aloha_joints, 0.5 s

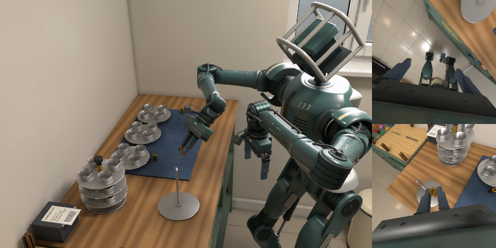R joints 91 38 -87 117 -129 76 70, 522 -79 214, 68 16 -71, 23 -97 1, 17. L joints 109 42 -88 126 110 -93 84, 329 126 234, 0 0 -100, 0 -100 0, 110. Torso joints 415. Base. Camera 839 1053 1021, -24 -83 -51, -95 30 -4
[1.896, 0.735, -1.542, 2.192, 1.912, -1.629, 1.471, 1.00, 1.592, 0.659, -1.520, 2.049, -2.252, 1.329, 1.227, 0.15, 0.415, 0.000, 0.000, 0.000]

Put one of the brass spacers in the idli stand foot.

[1.898, 0.735, -1.540, 2.191, 1.915, -1.631, 1.471, 1.00, 1.604, 0.504, -1.521, 1.933, -2.256, 1.329, 1.236, 0.00, 0.414, 0.000, 0.000, 0.000]
